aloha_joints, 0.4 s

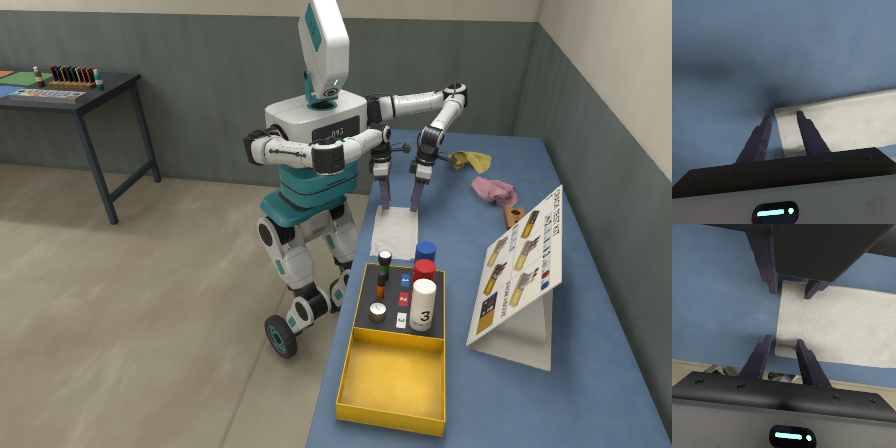R joints 102 -4 -94 109 -88 79 -107, 286 109 31, 11 9 -99, 64 -77 0, 46. L joints 106 50 -104 120 -74 81 108, 359 172 31, -10 -9 -99, 65 -76 0, 47. Torso joints 280. Base. Camera 1243 -895 888, -64 52 -57, 64 77 -1
[1.849, 0.872, -1.815, 2.095, -1.298, 1.411, 1.877, 0.37, 1.783, -0.075, -1.640, 1.900, -1.533, 1.381, -1.862, 0.36, 0.280, 0.000, 0.000, 0.000]

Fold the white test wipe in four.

[1.828, 0.872, -1.827, 2.099, -1.324, 1.392, 1.880, 0.37, 1.765, -0.083, -1.663, 1.885, -1.555, 1.366, -1.868, 0.36, 0.280, 0.000, 0.000, 0.000]
